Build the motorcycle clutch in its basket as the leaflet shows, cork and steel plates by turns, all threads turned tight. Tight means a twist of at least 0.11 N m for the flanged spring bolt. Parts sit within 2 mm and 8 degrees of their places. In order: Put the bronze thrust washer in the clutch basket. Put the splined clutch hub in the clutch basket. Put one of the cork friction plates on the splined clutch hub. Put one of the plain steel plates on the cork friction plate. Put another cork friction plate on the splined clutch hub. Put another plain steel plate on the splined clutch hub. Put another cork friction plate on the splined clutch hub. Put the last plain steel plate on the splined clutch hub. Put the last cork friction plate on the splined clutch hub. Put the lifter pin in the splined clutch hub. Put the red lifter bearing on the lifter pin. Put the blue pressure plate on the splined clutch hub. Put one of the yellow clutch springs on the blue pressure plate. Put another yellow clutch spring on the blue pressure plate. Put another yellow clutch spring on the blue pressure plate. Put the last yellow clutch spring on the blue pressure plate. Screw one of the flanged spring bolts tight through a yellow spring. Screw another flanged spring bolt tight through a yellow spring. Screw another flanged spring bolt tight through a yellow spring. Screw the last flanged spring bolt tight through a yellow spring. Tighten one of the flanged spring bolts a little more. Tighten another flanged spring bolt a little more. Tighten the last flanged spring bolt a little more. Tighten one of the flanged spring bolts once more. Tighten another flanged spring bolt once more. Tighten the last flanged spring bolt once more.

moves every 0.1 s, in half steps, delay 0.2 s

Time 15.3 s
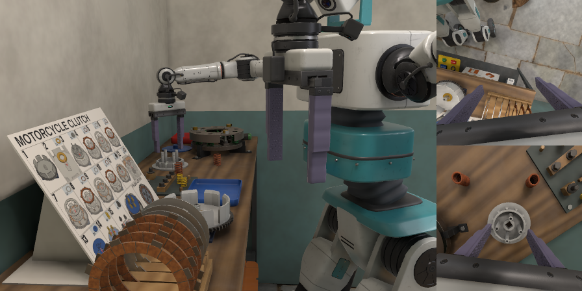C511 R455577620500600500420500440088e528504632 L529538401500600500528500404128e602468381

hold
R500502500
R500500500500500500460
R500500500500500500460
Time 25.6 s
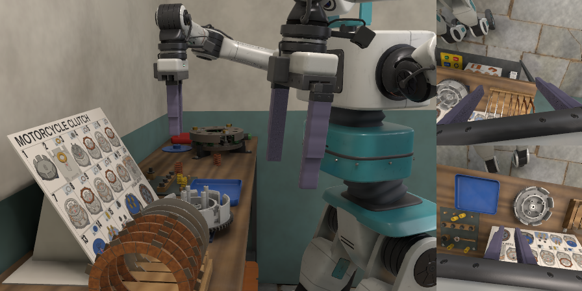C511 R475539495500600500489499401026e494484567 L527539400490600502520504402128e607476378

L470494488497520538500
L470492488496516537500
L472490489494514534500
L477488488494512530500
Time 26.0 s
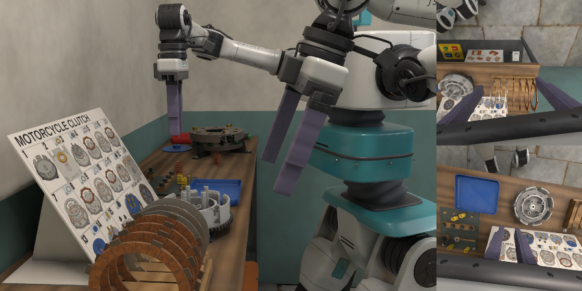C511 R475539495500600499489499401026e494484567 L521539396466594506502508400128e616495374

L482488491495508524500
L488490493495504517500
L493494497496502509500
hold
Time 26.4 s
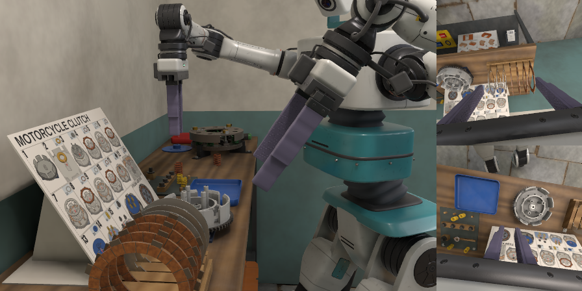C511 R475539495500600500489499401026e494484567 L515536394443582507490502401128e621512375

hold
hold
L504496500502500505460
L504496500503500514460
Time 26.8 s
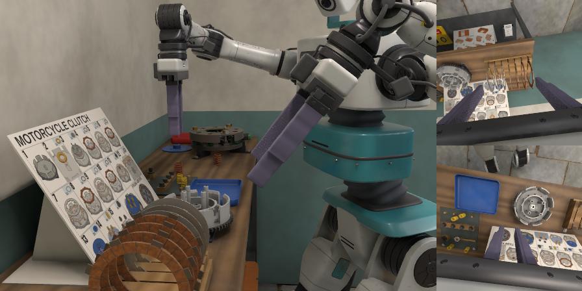C511 R475539495500600500489500401026e494484567 L514535393440579507489500401128e621514376

L487518501503500523460
L466544503503500529500
L448566505503500536500e528594546
L437578506504500538460
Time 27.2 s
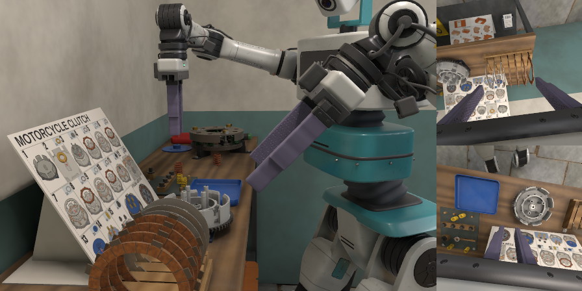C511 R475539495500600500489499401026e494484567 L512538393430571508489501401122e624525379

L439570507503500534460
L448554507502500527460
L459534505502500516470
L473518502
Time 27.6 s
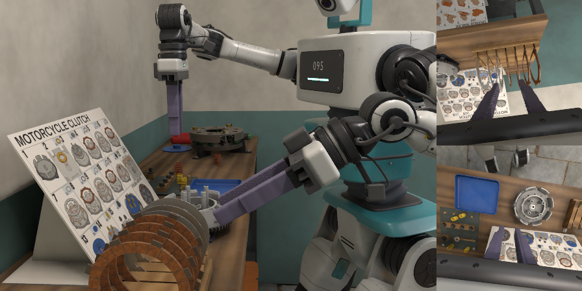C511 R475539495500600500489500401026e494484567 L500553395414550510488500401040e628544389

L487506501
hold
hold
hold
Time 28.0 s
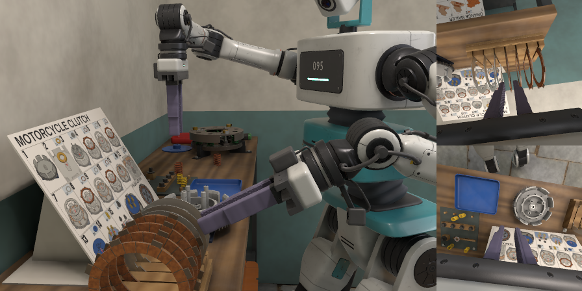C511 R475539495499600500489500401026e494484567 L495557396412546511488500401020e626548390

L489506500
L480512502
L473514502498500499500
L473514502
L478512502
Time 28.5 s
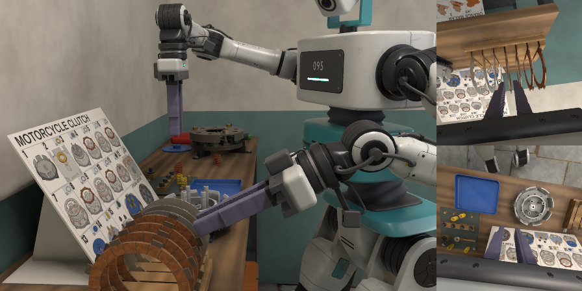C511 R475539495499600500489500401026e494484567 L493557396412546511488500401020e624548390

L484510502
L490506503
hold
hold
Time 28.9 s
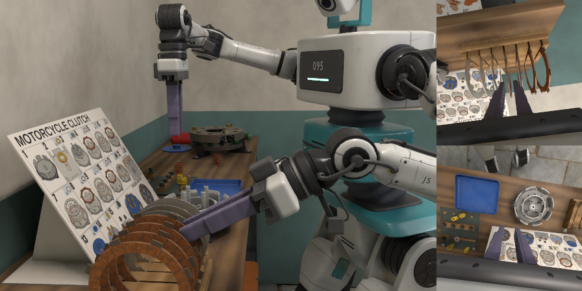C511 R475539495499600500489500401026e494484567 L487561396412547510488500401020e619549389

L500500500500500500480
hold
hold
hold
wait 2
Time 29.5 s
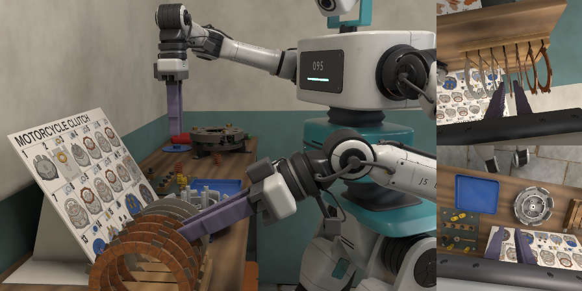C511 R475539495500600500489500401026e494484567 L487561396412547510488499401012e618550389

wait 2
L501484498
L501462498
L500430500
L500404500
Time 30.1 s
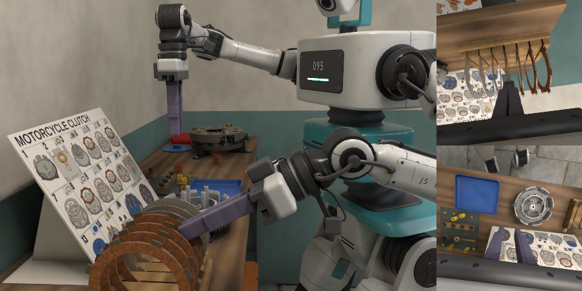C511 R475539495500600500489500401026e494484567 L487560396412547510488500401002e618549389

L500390500
L499388502
L498404504503500499500
L499426508508500497500
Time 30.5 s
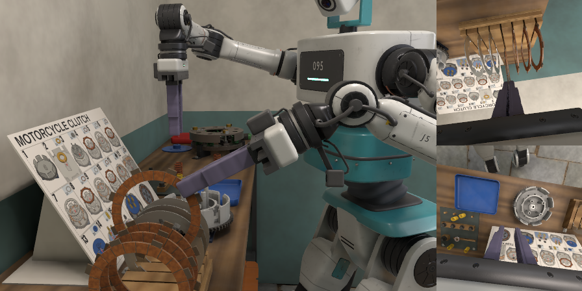C511 R475539495500600500489500401026e494484567 L487540396412547510488499401002e614541382

L501454524525502491500
L502478546544506483500
L502500568555508477500
L504518586557506476500
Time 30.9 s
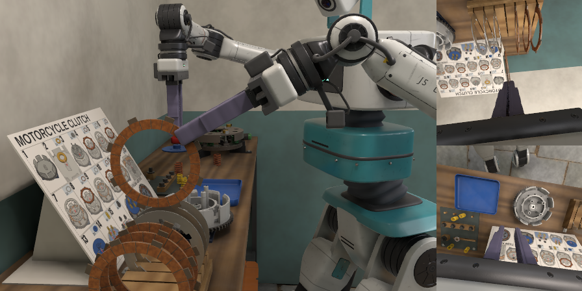C511 R475539495499600500489500401026e494484567 L487523399414549515488509401002e607530377

L506530591552506478500
L508536592545506480500
L507538587544506482500
L506542585544506482500
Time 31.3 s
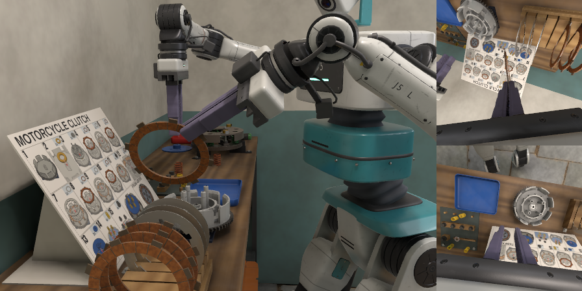C511 R475539495499600500489500401026e494484567 L488526416425552540489550414002e599534378

L507546587545506480500
L507552594548504479500
L508562592552506478500
L507568583553506476500
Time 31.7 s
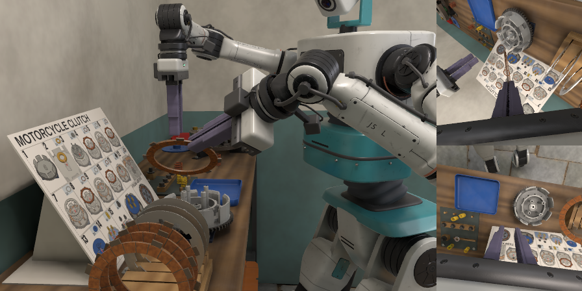C511 R475539495500600500489500401026e494484567 L489536436435546561496578437002e597543383

L504568564548506479500
L504564547537504485500
L503548525521502491500
L501532509
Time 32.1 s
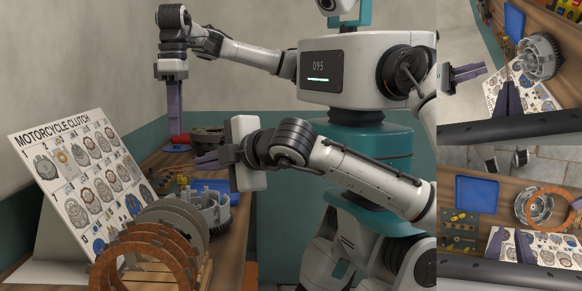C511 R475539495500600500489500401026e494484567 L491550454444529578509595472002e598558394

L499518502
hold
hold
hold
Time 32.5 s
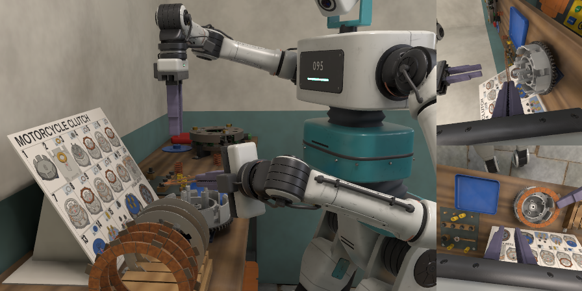C511 R475539495500600500489500401026e494484567 L491558458446523581513597481002e600563399

L501514498
L501530498500502500500
L501540498
L500544500
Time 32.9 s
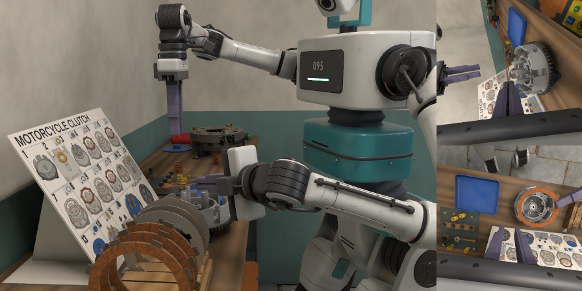C511 R475539495500600500489500401026e494484567 L491559458446524581513597480002e600563399

L500536500
L500524500500500500511
hold
hold
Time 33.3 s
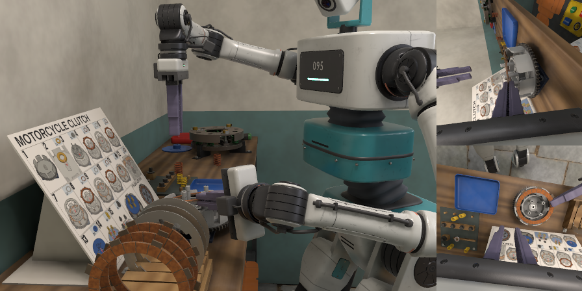C511 R475539495500600500489500401026e494484567 L491569458447523581513597480002e601565402

L500500500
hold
hold
L508498486
L518494473
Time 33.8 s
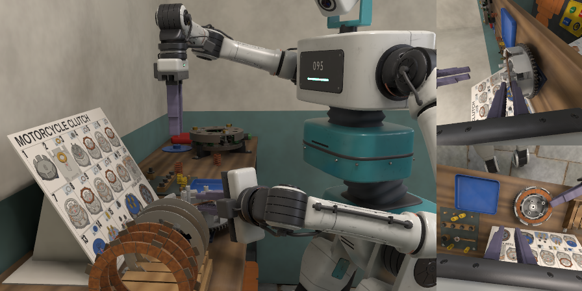C511 R475539495500600500489500401026e494484567 L491569458447523582513597480013e601566402

L527488455496500500500
L534484445488500502507
L529478445468500509500
L522474446445502514500
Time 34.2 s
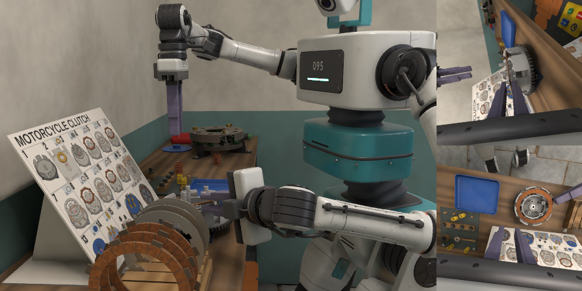C511 R475539495500600500489499401026e494484567 L495568452447524581513597479013e605564400

L515470443432504518500
L510466439430504519500
L507462436428502518500
L503462436428502518500e498432462
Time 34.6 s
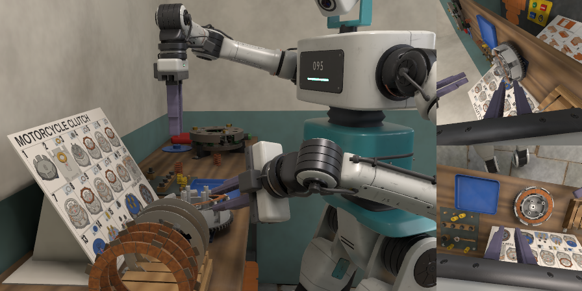C511 R475539495500600500489499401026e494484567 L500562439444547568503583445020e610551388

L499470444428504518500e494444472
L494478452430504517500e489456478
L487490462437502517500e480476490
L483502473445500514500
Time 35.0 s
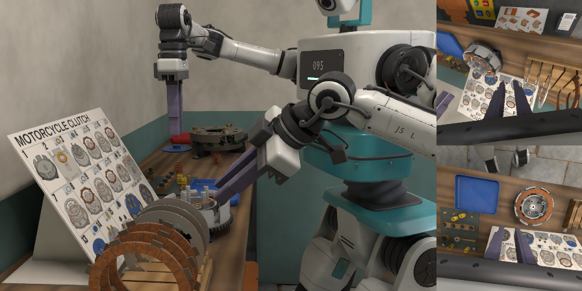C511 R475539495500600500489500401026e494484567 L501555425437569536492540409020e610536380

L481512488466500508500
L482514497488500504500
L489510500
hold
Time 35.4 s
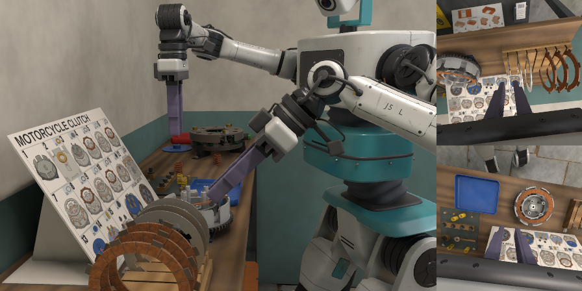C511 R475539495500600500489500401026e494484567 L497554420430571508489501401020e605534378

hold
R502514496500498500474
R505528489500492500500
R516538466502480501500
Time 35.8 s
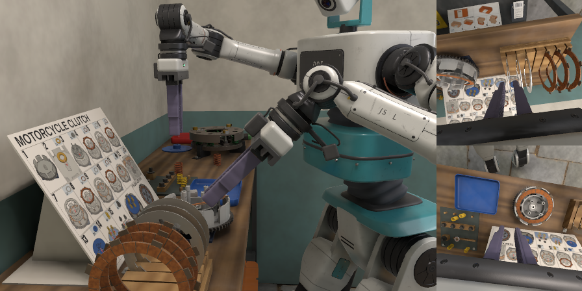C511 R475539495500600500489500401026e494484567 L496555420430571508489500401020e603535379

R531542441502468501500
R542534420500464500500
R547522407498464499500
R551518402500464500500
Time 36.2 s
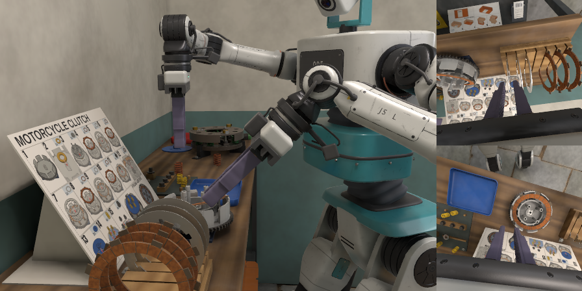C511 R478546490500600500500500400022e493487560 L496555420430571508489500401020e603535379

R550522404500464500500
R542536420498464499500
R530550443497468501500
R515556469499482502500
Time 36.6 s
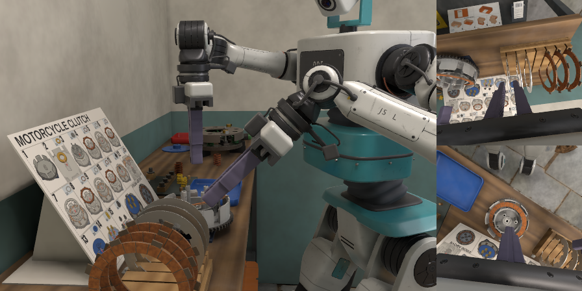C511 R490552466500600501531501405000e497490540 L496556420430571508489500401020e603536379

R505554489500494500500
R501542498498498499500
R499530502
R499524502
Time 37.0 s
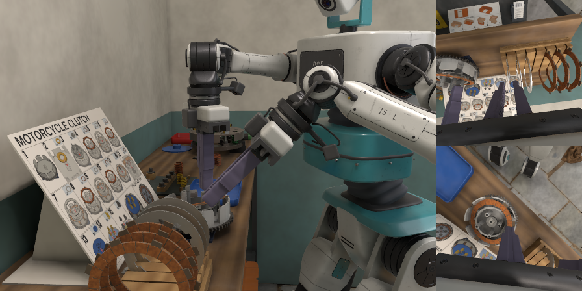C511 R494564458500600501546501411000e499496532 L496556420430571508489500401020e603536379

R500522500
R500518500
R500516500
R500514500
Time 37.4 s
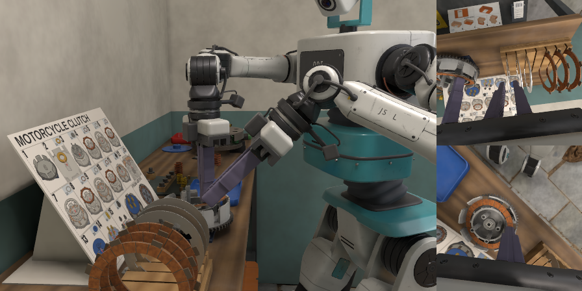C511 R494570458500600500546500411000e499500533 L496556420430571508489500401020e604535379

R500512500
hold
hold
hold
